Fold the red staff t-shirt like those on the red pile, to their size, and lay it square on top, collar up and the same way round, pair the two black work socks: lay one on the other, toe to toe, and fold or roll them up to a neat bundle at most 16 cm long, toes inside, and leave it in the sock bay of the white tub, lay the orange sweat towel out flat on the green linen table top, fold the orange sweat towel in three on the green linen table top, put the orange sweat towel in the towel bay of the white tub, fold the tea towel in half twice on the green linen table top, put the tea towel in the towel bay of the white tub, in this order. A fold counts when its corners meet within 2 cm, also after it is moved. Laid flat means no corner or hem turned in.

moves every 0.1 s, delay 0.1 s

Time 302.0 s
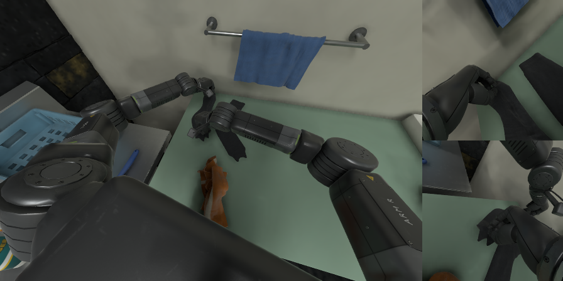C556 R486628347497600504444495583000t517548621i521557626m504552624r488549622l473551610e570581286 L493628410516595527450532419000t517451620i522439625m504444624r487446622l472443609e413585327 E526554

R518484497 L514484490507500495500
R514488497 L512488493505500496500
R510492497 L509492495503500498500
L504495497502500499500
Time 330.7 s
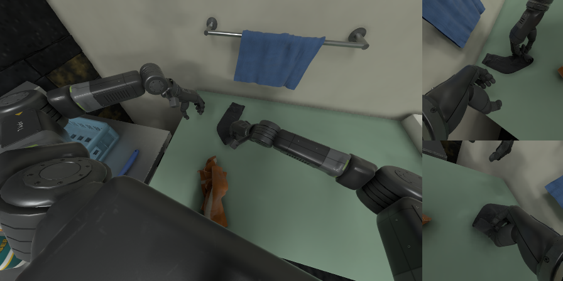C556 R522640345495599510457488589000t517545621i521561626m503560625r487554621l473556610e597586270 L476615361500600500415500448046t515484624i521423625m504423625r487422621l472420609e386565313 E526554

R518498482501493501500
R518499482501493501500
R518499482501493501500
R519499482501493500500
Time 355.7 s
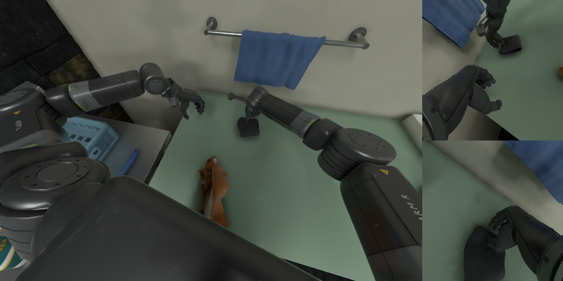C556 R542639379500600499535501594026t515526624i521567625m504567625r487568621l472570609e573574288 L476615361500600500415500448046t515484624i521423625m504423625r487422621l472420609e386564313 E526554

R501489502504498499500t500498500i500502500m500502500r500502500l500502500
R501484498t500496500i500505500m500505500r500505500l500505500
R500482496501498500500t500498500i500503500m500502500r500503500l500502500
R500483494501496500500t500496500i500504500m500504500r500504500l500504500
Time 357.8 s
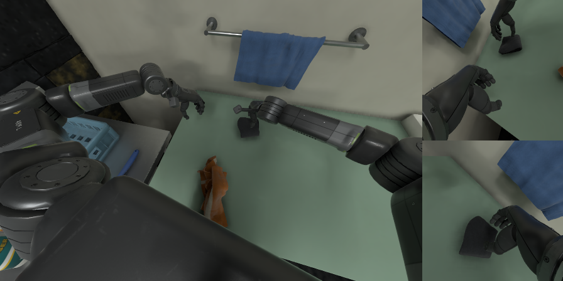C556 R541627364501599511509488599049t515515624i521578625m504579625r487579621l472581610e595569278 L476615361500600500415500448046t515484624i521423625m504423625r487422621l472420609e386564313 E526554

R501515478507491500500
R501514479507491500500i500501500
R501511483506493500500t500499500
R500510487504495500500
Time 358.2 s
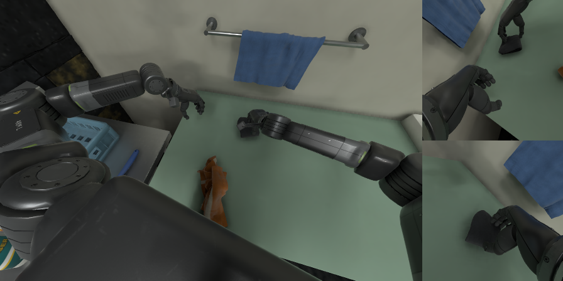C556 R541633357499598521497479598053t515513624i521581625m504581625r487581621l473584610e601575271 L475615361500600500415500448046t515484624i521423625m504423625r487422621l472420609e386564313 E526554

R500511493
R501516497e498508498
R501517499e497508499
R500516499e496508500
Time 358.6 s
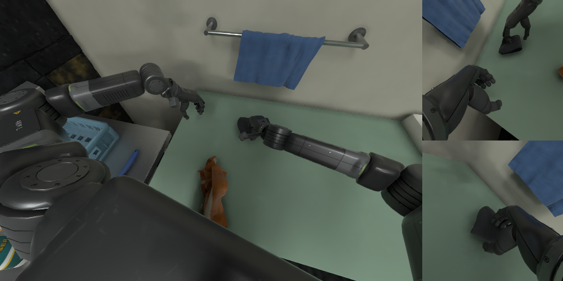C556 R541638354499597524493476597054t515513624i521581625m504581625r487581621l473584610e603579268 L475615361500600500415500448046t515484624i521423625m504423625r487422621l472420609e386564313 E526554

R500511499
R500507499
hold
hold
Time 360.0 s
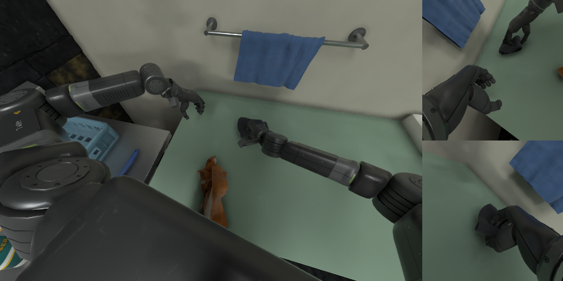C556 R541643355498595532493468594027t516532622i521573625m504576624r487575622l473577610e602585266 L475615361500600500415500448046t515484624i521423625m504423625r487422621l472420609e386564313 E526554

R500501500t500503500i500493499m500494500r500493500l500493500
R500500501t499498501i500496500r500494500l500494500
R500500501
R500500502t499499501m500497500r501496500l500497500
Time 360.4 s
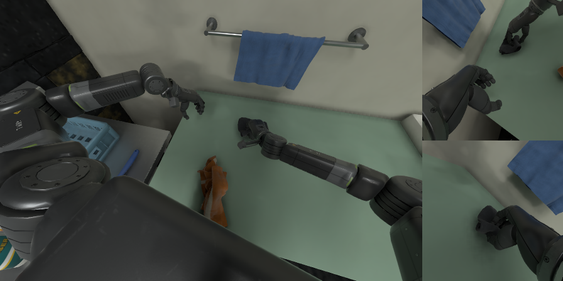C556 R541643356498593536493464593015t516538621i521566624m504570624r487568622l473569610e602587265 L475615361500600500415500448046t515484624i521423625m504423625r487422621l472420609e386564313 E526554

Ri500497500m500497500
R501500502t500506499i500495500m500496500r500497500l500498500
R501500502t501510497i500494499m500495499r500497500l500498500
R501500502t501514495i500492498m500494499r500496500l500497500
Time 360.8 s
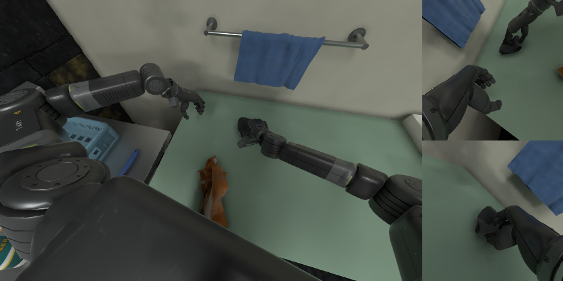C556 R541643357498593536493464593015t516535622i521564624m504567625r488565622l473566610e601587266 L475615361500600500415500448046t515484624i521423625m504423625r487422621l472420609e386564313 E526554

R501500502t501515494i500490497m500494498
R500500502t501515495i500489497m500494499r500497499l500498500
R500500502t501516494
R500500502t501518492i499487496m500494498r500497500l500498500
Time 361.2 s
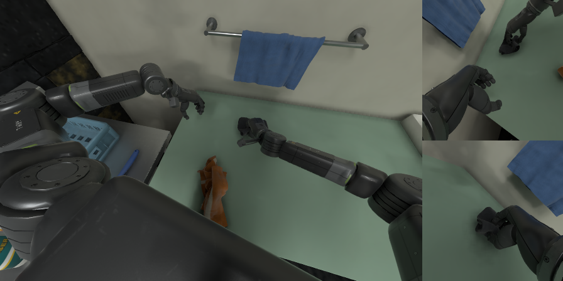C556 R541642358498593536493464593008t517540621i521562624m504563624r487562622l472563610e601586266 L475615361500600500415500448046t515484624i521423625m504423625r487422621l472420609e386564313 E526554

R501499502t501519492i499486496m500493498r500497500l500498500
R501499502r500497500
R501499502t502520491i500486495m501493498r500497499l500498500
R501500502t502521491i500485495m501492498r500496500l500498500
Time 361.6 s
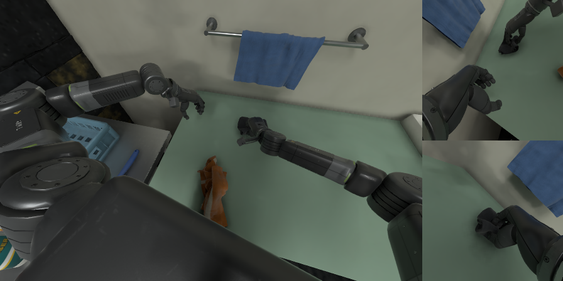C556 R541642359498593536493464593006t517541622i520562625m504562624r487560622l472561610e601586267 L475615361500600500415500448046t515484624i521423625m504423625r487422621l472420609e386564313 E526554

R501500502
Ri499484494
Rt501522490m500492497l500498500
R500500500r500498499
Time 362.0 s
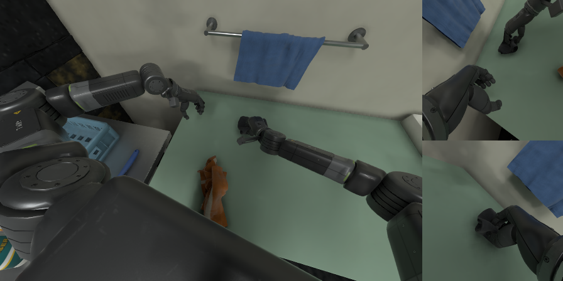C556 R541642360498593536493464593005t517540622i521561625m504560625r487557622l472558610e600586267 L475615361500600500415500448046t515484624i521423625m504423625r487422621l472420609e386564313 E526554

hold
Ri499483494
R501500500r501498500
hold
Rt501523489
Rm501492497r500498499
hold
hold
Rm500492497l500499500
hold
hold
Ri500483494
hold
hold
Rr500498500
Rt501524489
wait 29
R501498499
R501495499
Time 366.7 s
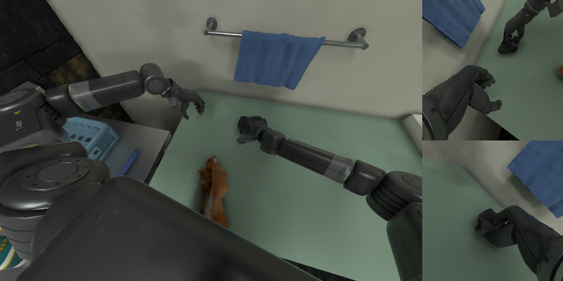C556 R541642360498593536493464593005t517540623i522561626m504560625r487556623l472556610e600586267 L475615361500600500415500448046t515484624i521423625m504423625r487422621l472420609e386564313 E526554

R501489500e502492502
R501483500r500498499e503488503
R501478499500501500500e504485504
R501476498499502500500m500491497e504485504
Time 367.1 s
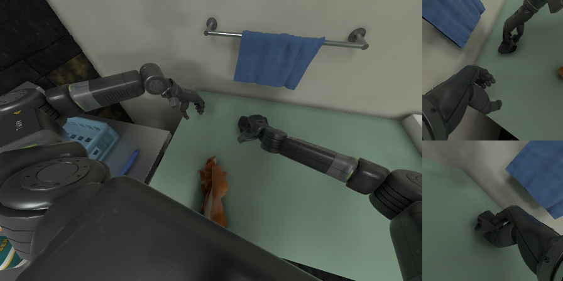C556 R541639360498593535493465593005t517540623i522561626m504560625r487556622l472556610e601583268 L475615361500600500415500448046t515484624i521423625m504423625r487422621l472420609e386564313 E526554

R503475497498503500500e504484504
R505475497498504500500i498482493l500499500e505484503
R507477496498504500500t501524489r501498500e505484502
R507480495497503500500
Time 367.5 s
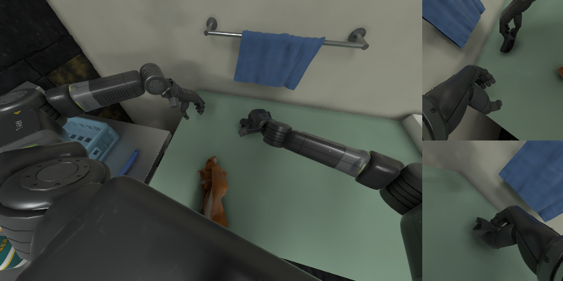C556 R541631359499594534496466594005t517540623i522561626m503559626r487555622l472556610e603577269 L475615361500600500415500448046t515484624i521423625m504423625r487422621l472420609e386564313 E526554

R506484495498502500500
R504490496
R502495498t502525488
hold
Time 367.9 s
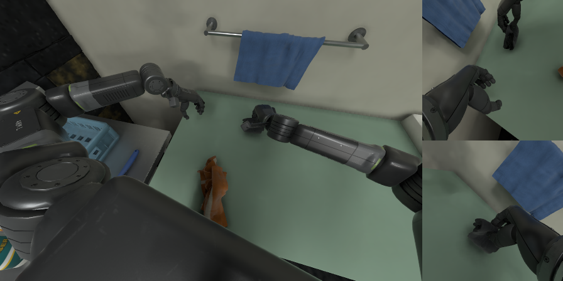C556 R544624358500595531499469595004t516540623i519561626m503559625r488554622l472555610e605573269 L475615361500600500415500448046t515484624i521423625m504423625r487422621l472420609e386564313 E526554

hold
hold
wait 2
R503494497499501500500
R508488496498502500500
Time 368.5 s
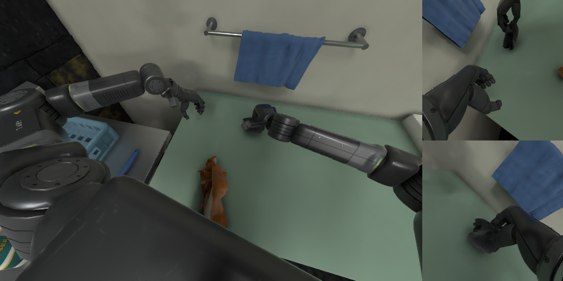C556 R544623358500595531499469595004t516540623i519561626m503559626r488554622l472555610e605573269 L475615361500600500415500448046t515484624i521423625m504423625r487422621l472420609e386564313 E526554

R516478495498503500500
R522471494497504501500
R528468492496505501500e516473489
R533470491495505500500
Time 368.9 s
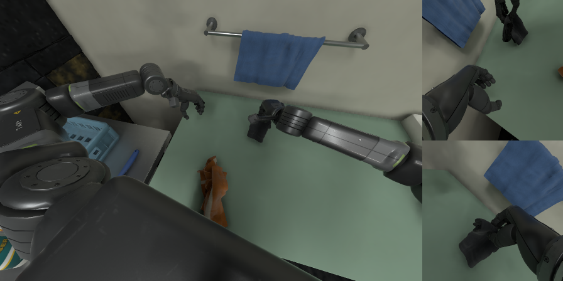C556 R550615356501596528504472596004t516540623i519561626m503559626r488554622l472555610e608568267 L475615361500600500415500448046t515484624i521423625m504423625r487422621l472420609e386564313 E526554

R537476490496505500500
R539481489498505500500
R542484489499505500500
R543485489499505500500
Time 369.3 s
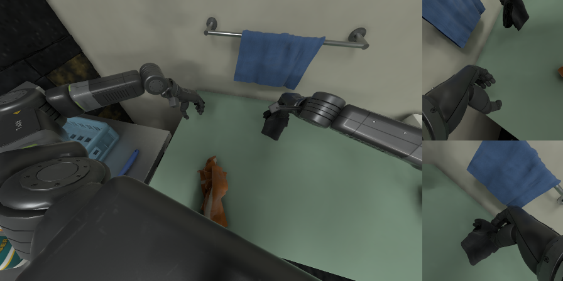C556 R564607352502597524510476597004t516540623i519561626m503559626r488554622l472555610e615560260 L475615361500600500415500448046t515484624i521423625m504423625r487422621l472420609e386564313 E526554

R544487488499505500500e517489473
R546488488499505500500e516489472
R548490488499505500500m501491496e514491473
R550491488499505500500e513494472
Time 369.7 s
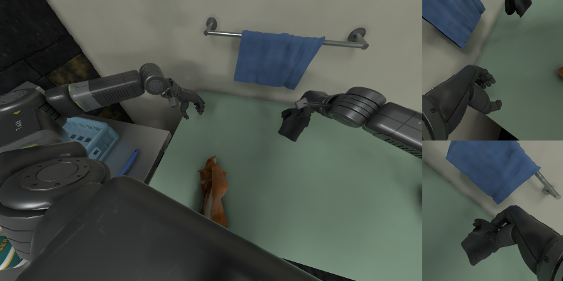C556 R581602348504597522516478596004t516540623i519561626m503559626r488554622l472555610e621556250 L475615361500600500415500448046t515484624i521423625m504423625r487422621l472420609e385564313 E526554

R548494487499505500500e511495474
R545495488499504500500
R535498491499503500500
R523498494500502500500
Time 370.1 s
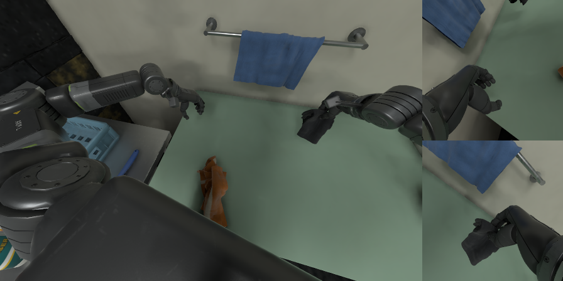C556 R599600344505598520522479595004t516540623i519560626m504559625r488554622l472555610e625554240 L475615361500600500415500448046t515484624i521423625m504423625r487422621l472420609e385564313 E526554

R511499497
hold
hold
hold
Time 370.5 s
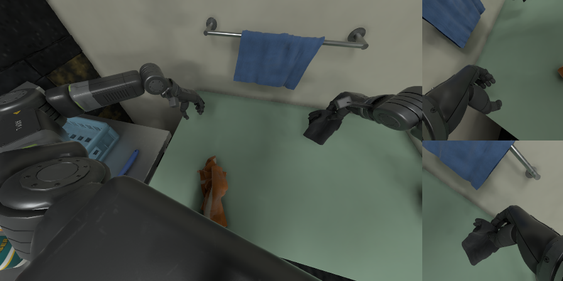C556 R604600343505598520523479595004t516540623i519560626m504559625r488554622l472555610e626554237 L475615361500600500415500448046t515484624i521423625m504423625r487422621l472420609e385564313 E526554

hold
hold
hold
hold
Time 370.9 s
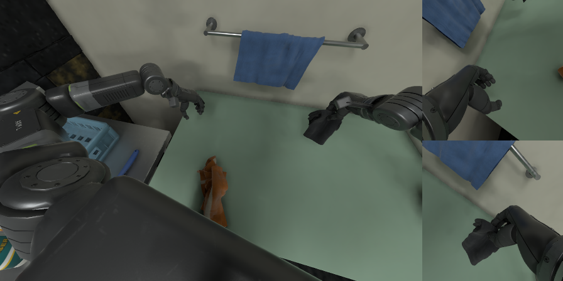C556 R604600343505598520523479595004t516540623i519560626m504559625r488554622l472555610e626554237 L475615361500600500415500448046t515484624i521423625m504423625r487422621l472420609e385564313 E526554

B501497500
B502492500
B503486500
L503498498500500500500 B504480500
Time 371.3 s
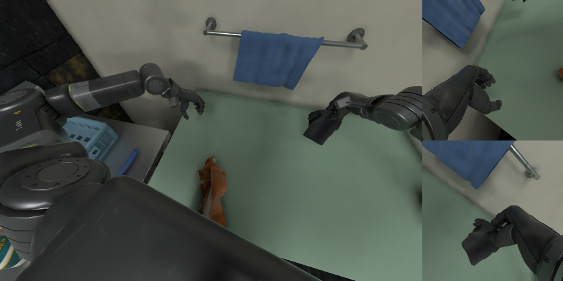C556 R604600343506598520523479595004t516540623i519560626m504559625r488554622l472555610e627554237 L476615361500600500415500448046t515484624i521423625m504423625r487422621l472420609e386564313 E526554

B506473500
B507467500
B508462500
R501499499 B509457499
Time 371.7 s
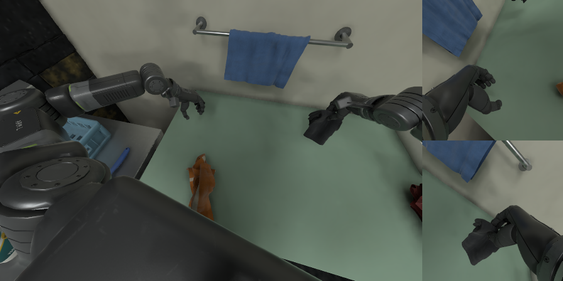C556 R604600343505598520523479595004t516540623i519560626m504559625r488554622l472555610e625554237 L476615361500600500415500448046t515484624i521423625m504423625r487422621l472420609e384564314 E526554

B511453499
B512449500
B513444500
B513440500
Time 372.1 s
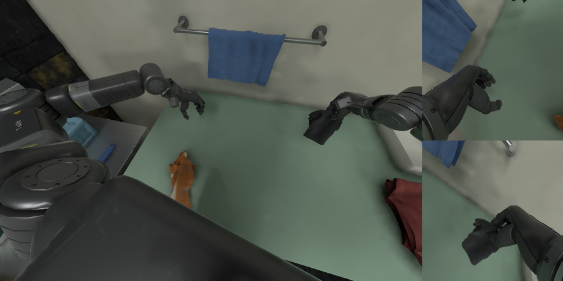C556 R604600343505598520523479595004t516540623i519560626m504559625r488554622l472555610e627554237 L476615361500600500415500448046t515484624i521423625m504423625r487422621l472420609e386564313 E526554

B514436499
B514434500
B515431500
B516429500
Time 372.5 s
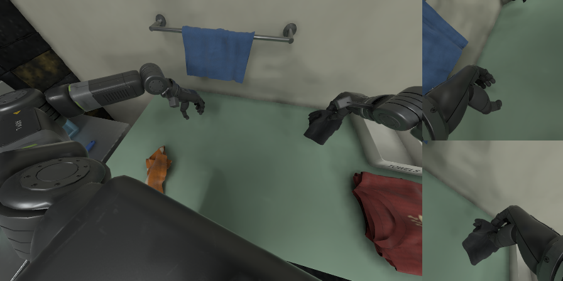C556 R604600343505598520523479595004t516540623i519560626m504559625r488554622l472555610e623554238 L476615361500600500415500448046t515484624i521423625m504423625r487422621l472420609e382564314 E526554

B516428499
B516427499
B516426500
B516427500
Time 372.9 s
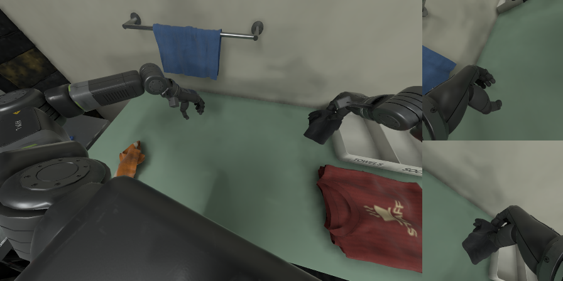C556 R604600343505598520523479595004t516540623i519560626m504559625r488554622l472555610e623554238 L475615361500600500415500448046t515484624i521423625m504423625r487422621l472420609e381564314 E526554

B516427499
B516428499
B516430500
B515432500
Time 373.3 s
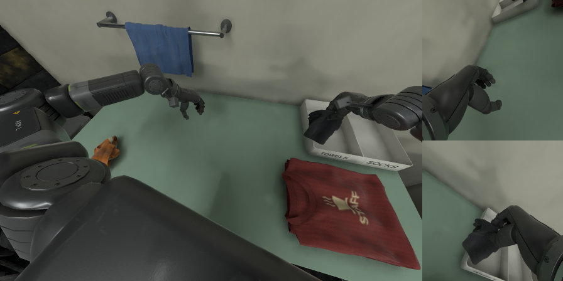C556 R604600343505598520523479595004t516540623i519560626m504559625r488554622l472555610e626554237 L475615361500600500415500448046t515484624i521423625m504423625r487422621l472420609e385564313 E526554

B514435499
B514437499
B514439500
B513444500
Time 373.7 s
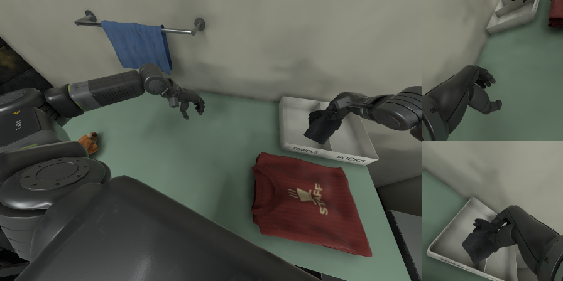C556 R604600343505598520523479595004t516540623i519560626m504559625r488554622l472555610e623554238 L475615361500600500415500448046t515484624i521423625m504423625r487422621l472420609e382564314 E526554

B511449500
B510453500
B509457500
B508464500
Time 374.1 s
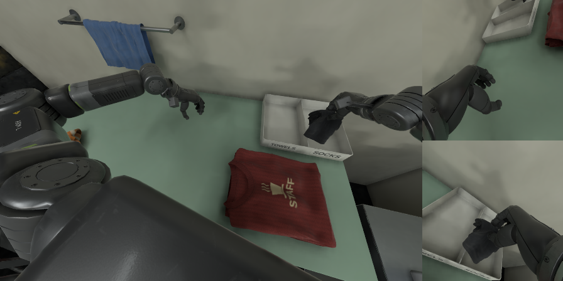C556 R603600343505598520523479595004t516540623i519560626m504559625r488554622l472555610e624554237 L475615361500600500415500448046t515484624i521423625m504423625r487422621l472420609e382564314 E526554

B507469499
B506474500
B505479500
B503486500
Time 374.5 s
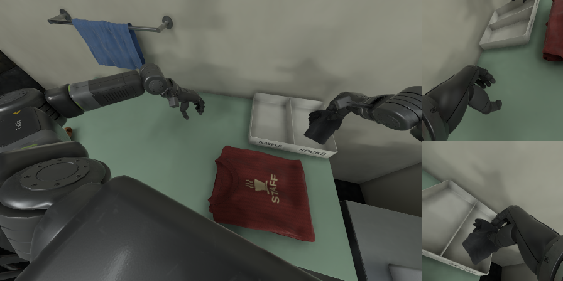C556 R603600343505598520523479595004t516540623i519560626m504559625r488554622l472555610e625554237 L475615361500600500415500448046t515484624i521423625m504423625r487422621l472420609e384564313 E526554

B502492500
hold
hold
hold
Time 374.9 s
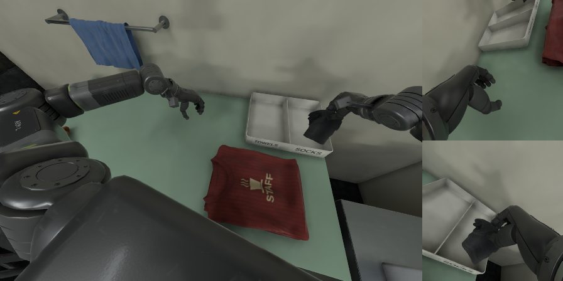C556 R603600343505598520523479595004t516540623i519560626m504559625r488554622l472555610e626554237 L475615361500600500415500448046t515484624i521423625m504423625r487422621l472420609e385564313 E526554

hold
hold
hold
hold
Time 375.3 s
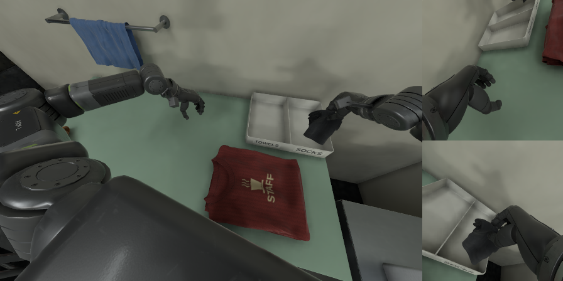C556 R604600343505598520523479595004t516540623i519560626m504559625r488554622l472555610e626554237 L475615361500600500415500448046t515484624i521423625m504423625r487422621l472420609e385564313 E526554

hold
hold
hold
hold
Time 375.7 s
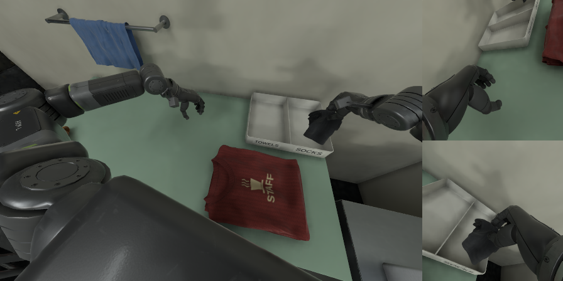C556 R604600343505598520523479595004t516540623i519560626m504559625r488554622l472555610e626554237 L475615361500600500415500448046t515484624i521423625m504423625r487422621l472420609e385564313 E526554

hold
hold
hold
hold
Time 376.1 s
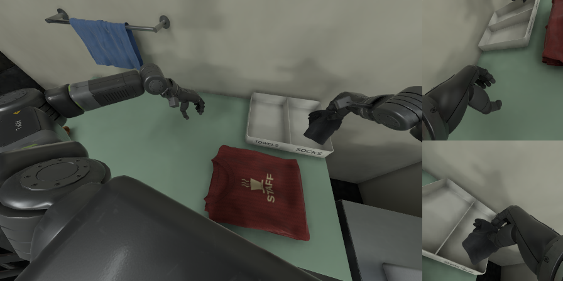C556 R604600343505598520523479595004t516540623i519560626m504559625r488554622l472555610e626554237 L475615361500600500415500448046t515484624i521423625m504423625r487422621l472420609e385564313 E526554

R501499503501500500500
R502499507
R503499515503499499500
R505500522505498499500
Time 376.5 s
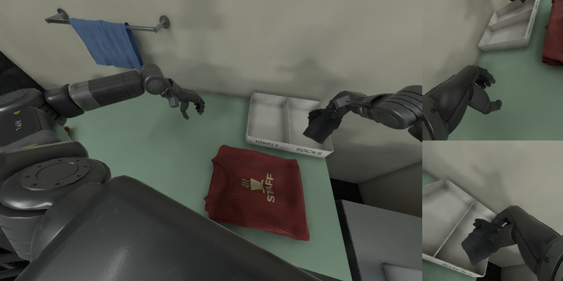C556 R604600345505598521523478595004t516540623i519560626m504559625r488554622l472555610e626555238 L475615361500600500415500448046t515484624i521423625m504423625r487422621l472420609e385564313 E526554

R506501527506498499500
R507501529506498499500
R507501529507497499500
R507502528507497498500
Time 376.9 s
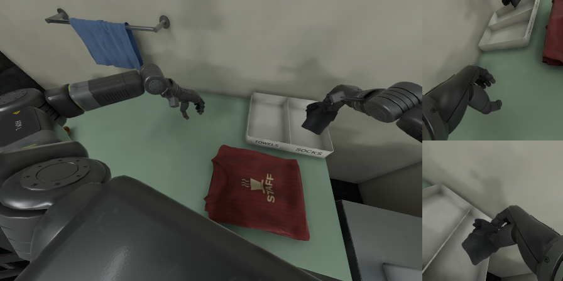C556 R606601356506596528520471594004t516540623i519560626m504559625r488554622l472555610e624557243 L475615361500600500415500448046t515484624i521423625m504423625r487422621l472420609e385564313 E526554

R506504527507498499500e492506516
R506503526507498499500
R506504524507498499500
R506504523507498498500
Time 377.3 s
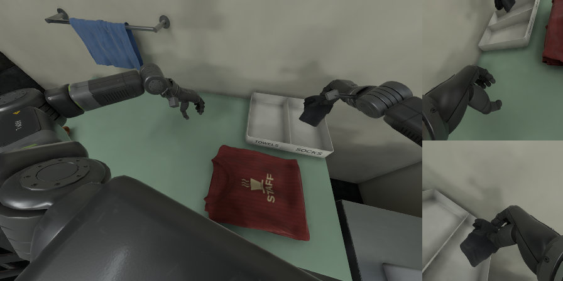C556 R609602367506593537516463591004t516540623i519561626m504559626r488554622l472555610e621559250 L475615361500600500415500448046t515484624i521423625m504423625r487422621l472420609e385564313 E526554

R506506522507498499500
R507508522507498499500
R506514522506498499500
R506519522506499499500
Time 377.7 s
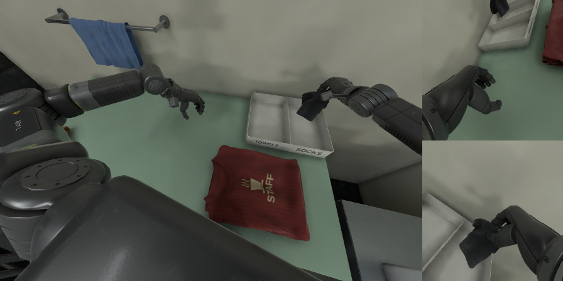C556 R611605376506590544513456589004t516541623i519561626m504559626r488554622l472555610e617563255 L475615361500600500415500448046t515484624i521423625m504423625r487422621l472420609e385564313 E526554

R505523519506500499500
R504526513506500499500
R502528503505499499500
R500527494
